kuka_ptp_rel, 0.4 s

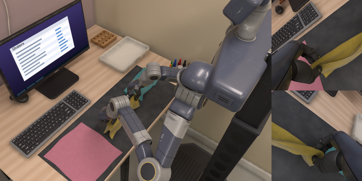R joints -51 22 4 88 -18 -89 43, 400 93 817, -20 5 -98, 98 3 -20, 0, tips 17 47 121, 23 60 125, 5 56 124, -10 43 56, -22 42 51. L joints 92 51 -106 111 39 -67 29, 395 289 819, -19 -6 -98, -98 -3 19, 0, tips 17 -44 121, 24 -59 125, 5 -59 124, -10 -43 56, -22 -41 51. Torso joints 588. Base. Camera -96 795 1843, 39 -54 -74, -79 -62 4

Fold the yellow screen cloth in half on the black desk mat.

R: PTP_REL {A1 -0.77, A2 2.27, A3 0.60, A4 2.75, A5 2.84, A6 -9.18, A7 -0.88}
L: PTP_REL {A1 -0.55, A2 2.96, A3 2.63, A4 3.78, A5 5.62, A6 -8.20, A7 1.18}
